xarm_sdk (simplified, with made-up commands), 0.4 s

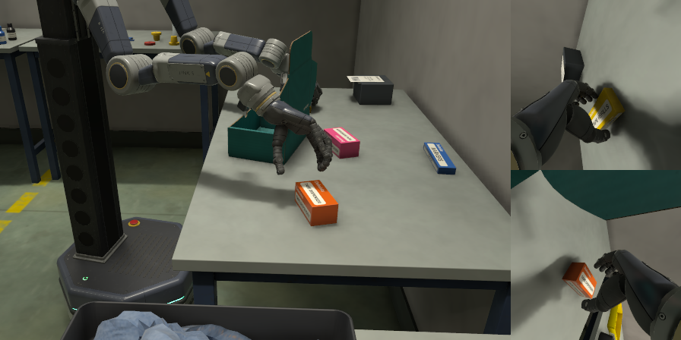R 680 -431 884, 26 -53 -81, 90 44 0, 72, tips 15 3 125, 21 90 126, 4 91 125, -12 91 122, -27 89 109. L 587 195 823, -19 51 -84, -94 -35 0, 72, tips 15 -3 124, 21 -90 125, 4 -90 125, -12 -91 122, -27 -89 109. Base. Camera 793 -1307 1299, -21 88 -44, 97 24 1
right.set_servo_cartesian([680.1, -431.3, 884.1, -179.7, 36.3, 116.3])
right.set_gripper_position(639)
right.move_thumb(15.1, 3.2, 124.7)
right.move_index(21.0, 90.3, 125.6)
right.move_middle(4.0, 90.5, 125.3)
right.move_ring(-12.4, 91.3, 121.7)
right.move_little(-26.7, 89.1, 109.1)
left.set_servo_cartesian([586.6, 194.7, 823.0, 179.9, 33.2, -69.6])
left.set_gripper_position(637)
left.move_thumb(15.2, -3.2, 124.2)
left.move_index(21.0, -90.0, 125.2)
left.move_middle(4.1, -90.4, 125.3)
left.move_ring(-12.5, -91.5, 121.7)
left.move_little(-26.8, -89.0, 109.1)
base.move(0.0, 0.0, 0.0)

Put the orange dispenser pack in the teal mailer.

right.set_servo_cartesian([713.3, -458.0, 848.4, -180.1, 37.7, 116.2])
right.set_gripper_position(643)
right.move_thumb(15.2, 3.0, 124.7)
right.move_index(20.9, 91.2, 125.6)
right.move_middle(4.1, 90.7, 125.3)
right.move_ring(-12.5, 91.1, 121.7)
right.move_little(-27.6, 92.5, 107.6)
left.set_servo_cartesian([585.7, 195.6, 816.7, 180.0, 33.2, -69.6])
left.set_gripper_position(641)
left.move_thumb(15.3, -3.1, 124.2)
left.move_index(21.0, -89.8, 125.2)
left.move_middle(4.1, -90.6, 125.3)
left.move_ring(-12.5, -91.3, 121.7)
left.move_little(-27.6, -92.5, 107.6)
base.move(-0.1, 0.1, 0.0)
